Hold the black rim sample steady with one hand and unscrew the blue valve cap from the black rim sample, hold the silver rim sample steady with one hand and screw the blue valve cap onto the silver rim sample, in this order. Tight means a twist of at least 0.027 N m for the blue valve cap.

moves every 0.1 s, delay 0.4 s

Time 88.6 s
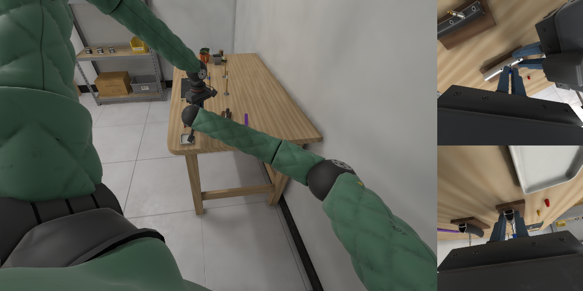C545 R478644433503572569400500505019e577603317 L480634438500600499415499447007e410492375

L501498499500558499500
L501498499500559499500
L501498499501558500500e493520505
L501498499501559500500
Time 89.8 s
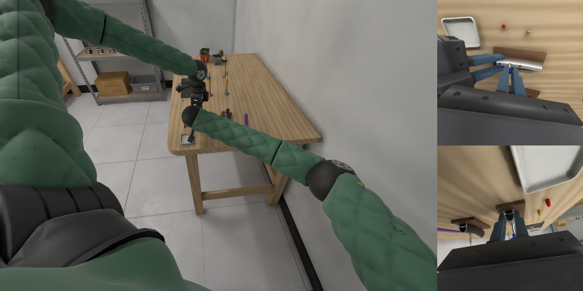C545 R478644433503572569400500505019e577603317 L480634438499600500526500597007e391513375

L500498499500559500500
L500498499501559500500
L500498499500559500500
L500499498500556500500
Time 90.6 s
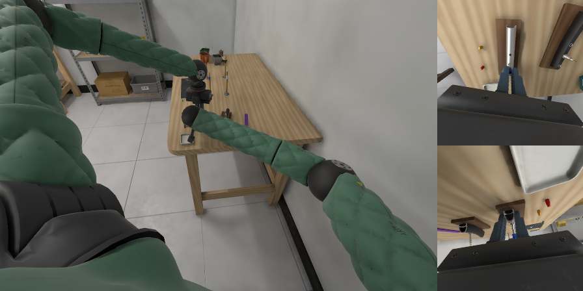C545 R478644433503572569400500505019e577603317 L480634439500600500589500455007e386521375

L500498498500500499513
hold
hold
hold
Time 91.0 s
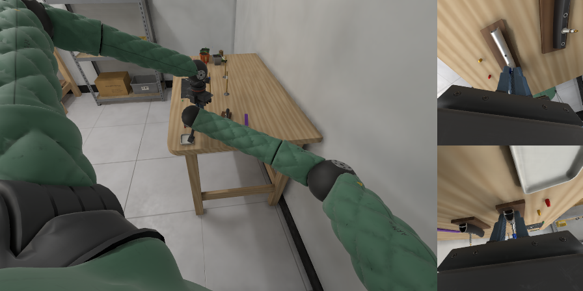C545 R478644433503572569400500505019e577603317 L480634439500600500578500437007e386522375

R500500499500500500518 L500494499
R500499499 L500485499
R500494495500500500519 L500473499500500500509
R500486489e501495502 L500462498
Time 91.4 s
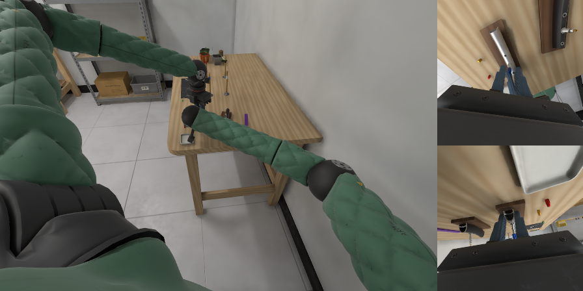C545 R478644433503572569400500505019e577603317 L480634438500600500578500437020e385522375

R500477482e506492502 L500456498500500501508
R500472478500500500503 L500456497
R500470477500500500505 L501462498500500500503
R499471478 L500473499
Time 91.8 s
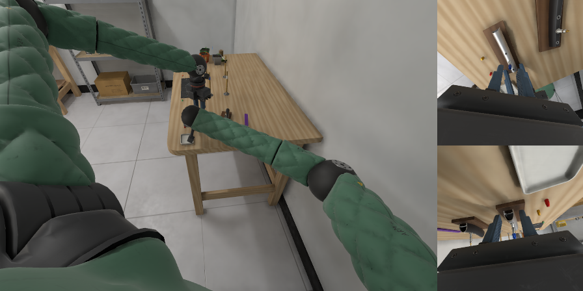C545 R478642431503572569400500505038e579602317 L480625438501600500578499437029e383520372

R498476482 L500485499
R499483487
R500490492e499496502 L500497499
R501495496
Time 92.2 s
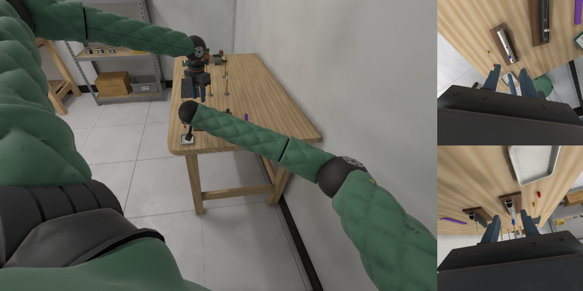C545 R478632424503572570400500505043e583600317 L480612438501600500578500437040e380517370

R501497498
hold
hold
L500498498
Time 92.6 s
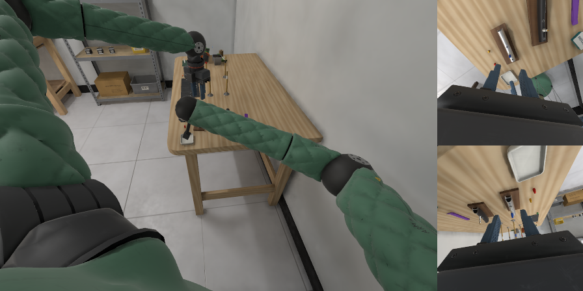C545 R477626419503572570400500505043e585598317 L480609439500600500578499437040e380516369

hold
hold
hold
hold
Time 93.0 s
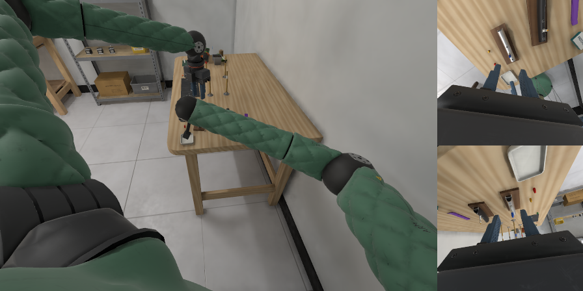C545 R478626419503572569400500505043e585597317 L480609438500600500578500437040e380516369

hold
hold
hold
hold
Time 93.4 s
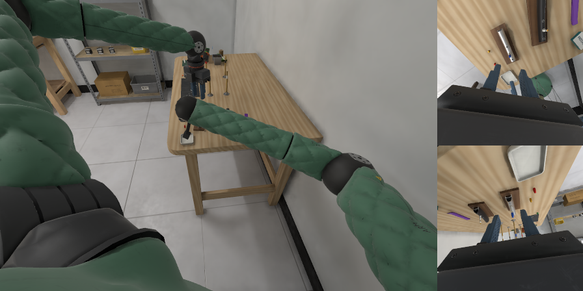C545 R478626419503572569400500505043e585597317 L480609438500600500578500437040e380516369

done
